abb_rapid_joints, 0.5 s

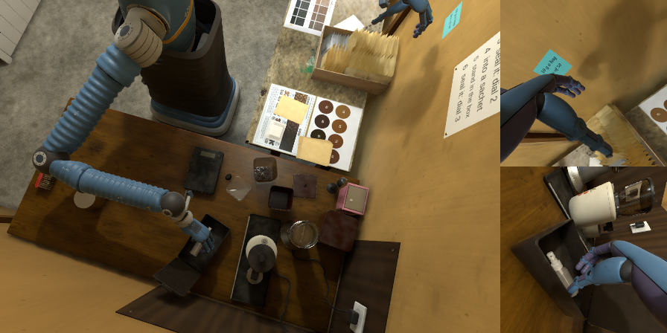R joints 126 119 -115 118 42 -58 13, 429 -855 786, 0 -46 -89, 98 -20 10, 37, tips 15 15 145, 23 67 142, 6 68 142, -11 68 138. L joints 100 13 -53 77 49 -104 47, 874 -13 1158, 0 0 -100, -100 0 0, 116, tips 15 27 139, 23 -111 142, 6 -111 142, -11 -112 137. Torso joints 228. Camera 600 -772 1982, -5 22 -97, 96 28 1
T_ROB_R: MoveAbsJ [125.6,119.4,-114.9,117.8,42.3,-58.4,13.1], vmax, fine, tool0;
T_ROB_R: g_MoveTo 37.5;
T_ROB_R: Set_thumb [14.6,15.1,144.8];
T_ROB_R: Set_index [22.9,67.5,142.3];
T_ROB_R: Set_middle [5.6,67.8,142.1];
T_ROB_R: Set_ring [-10.6,68.1,137.6];
T_ROB_L: MoveAbsJ [100.4,12.8,-53.3,77.0,48.8,-104.1,47.3], vmax, fine, tool0;
T_ROB_L: g_MoveTo 116.2;
T_ROB_L: Set_thumb [15.1,26.8,138.8];
T_ROB_L: Set_index [23.1,-110.9,142.2];
T_ROB_L: Set_middle [6.0,-110.8,142.1];
T_ROB_L: Set_ring [-10.5,-111.5,137.5];
Set_torso [227.9];

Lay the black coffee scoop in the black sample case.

T_ROB_R: MoveAbsJ [125.6,118.9,-111.5,118.3,44.9,-61.1,11.4], vmax, fine, tool0;
T_ROB_R: g_MoveTo 37.6;
T_ROB_R: Set_thumb [14.4,15.0,144.8];
T_ROB_R: Set_index [23.0,67.6,142.3];
T_ROB_R: Set_middle [5.6,67.8,142.0];
T_ROB_R: Set_ring [-10.6,67.8,137.5];
T_ROB_L: MoveAbsJ [100.3,12.8,-53.3,77.0,48.8,-104.0,47.4], vmax, fine, tool0;
